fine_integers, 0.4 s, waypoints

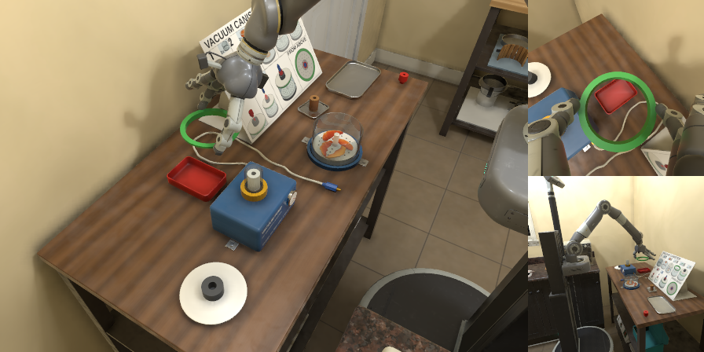R 716 195 181, 33 40 -85, 77 -63 0, 130, tips 0 -74 177, 30 125 156, 0 79 177, -30 127 155. Base. Camera 246 751 776, 35 -59 -73, -86 -51 0
71645,19460,18060,-25500,-12098,-7204,13002,0,-7413,17664,3034,12527,15645,0,7919,17744,-3034,12652,15505,0,0,0

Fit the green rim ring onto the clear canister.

63607,7993,19009,-25983,-11426,-7197,11518,0,-6337,17811,3034,12775,15380,0,6475,17979,-3034,12577,15495,-1,0,-1
